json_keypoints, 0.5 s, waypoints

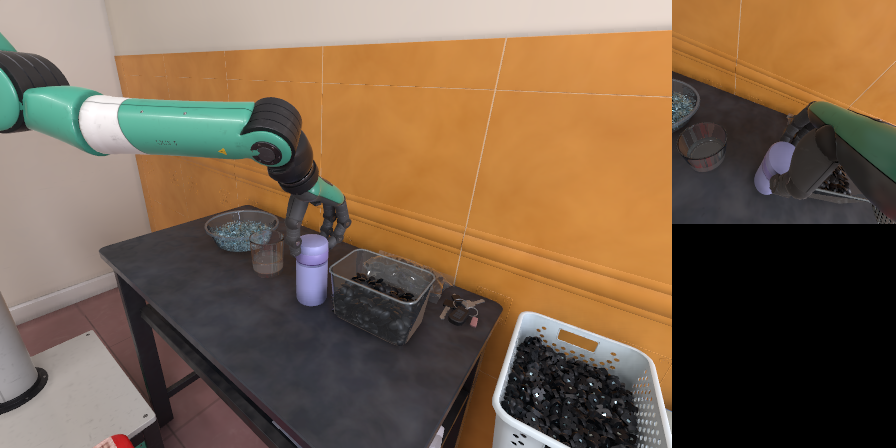R 583 483 135, -17 2 -98, 12 99 0, 56, tips 22 18 153, 30 95 154, 5 94 154. Camera 980 58 428, -57 72 -40, 77 63 3
{"arm": {"points": [603.5, 481.1, 253.3, 578.4, 445.3, 135.3, 587.3, 520.6, 134.9], "thumb": [21.7, 18.0, 153.0], "index": [30.5, 94.6, 154.4], "middle": [5.3, 93.9, 154.0]}}

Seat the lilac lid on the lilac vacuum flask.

{"arm": {"points": [596.0, 463.4, 244.8, 557.6, 461.4, 127.1, 607.1, 497.3, 126.2], "thumb": [23.5, 50.0, 146.4], "index": [29.0, 73.5, 149.8], "middle": [5.6, 83.1, 151.5]}}
